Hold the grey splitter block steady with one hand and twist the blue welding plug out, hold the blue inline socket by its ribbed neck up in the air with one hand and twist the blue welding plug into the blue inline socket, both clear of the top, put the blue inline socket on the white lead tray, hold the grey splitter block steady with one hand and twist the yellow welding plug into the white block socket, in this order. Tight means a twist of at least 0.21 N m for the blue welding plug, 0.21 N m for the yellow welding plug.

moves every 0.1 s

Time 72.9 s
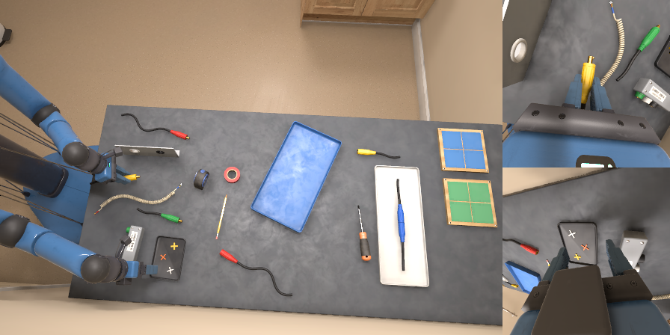C573 R405805252529596503404529505072e315764279 L379808331538592488518480404020e305788389

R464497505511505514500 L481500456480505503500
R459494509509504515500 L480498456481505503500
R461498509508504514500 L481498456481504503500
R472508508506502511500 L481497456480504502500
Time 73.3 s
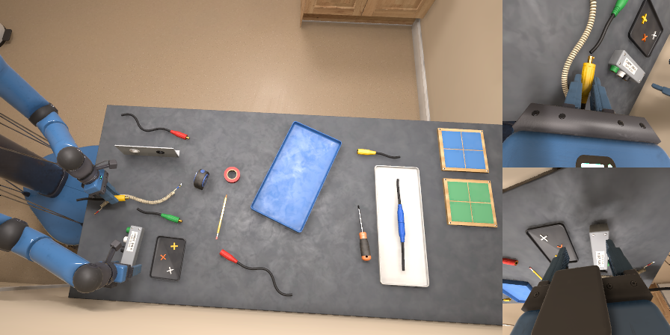C573 R389804255509598517401507515072e312765277 L370808311531586460513454412020e302789389

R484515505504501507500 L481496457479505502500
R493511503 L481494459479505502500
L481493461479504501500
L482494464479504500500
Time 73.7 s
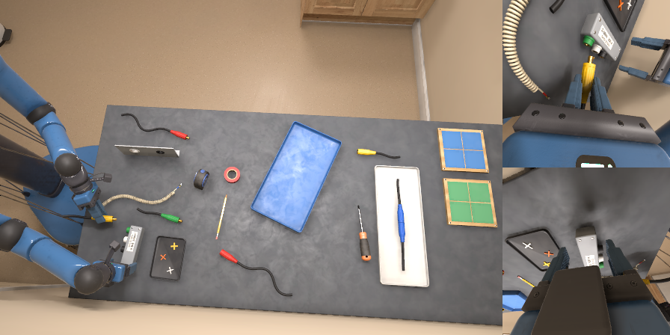C573 R384809257504598520401500516072e311766277 L362805293526570433509430430020e299790391

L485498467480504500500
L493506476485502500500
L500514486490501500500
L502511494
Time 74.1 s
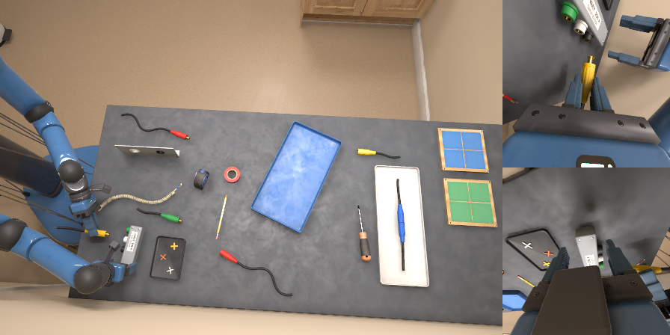C573 R384809257504598520401500516072e311766277 L358808282522553418507415447020e297790393

L501504499
L500500500
hold
R499500500
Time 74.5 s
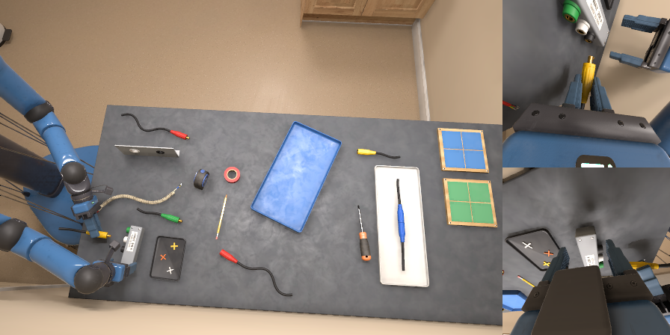C573 R384809257504598520401500516072e311766277 L358809282522552418507415448020e297790393

R500506501
R500513502
R499518502
R499519502
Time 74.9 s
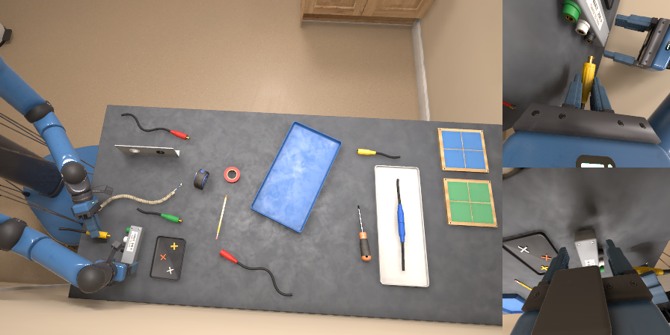C573 R384814257503598520401500516072e310767278 L358809282522552418507415448020e297790393

R500516502
R500513502
R500509501
R500505501
